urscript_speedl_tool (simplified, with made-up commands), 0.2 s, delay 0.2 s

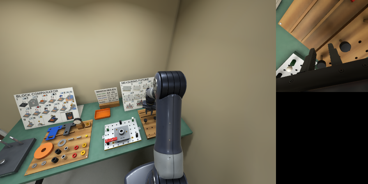R 95 632 517, 0 100 -1, 98 0 -22, 32. Base. Camera 706, 0 61 79, 100 0 0

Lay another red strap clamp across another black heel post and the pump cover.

speedl(in_tool([0.147, 0.174, 0.038, 0.02, -0.02, -0.70]), a=5)
rq_move(180)
set_base([0.000, 0.000, 0.00])
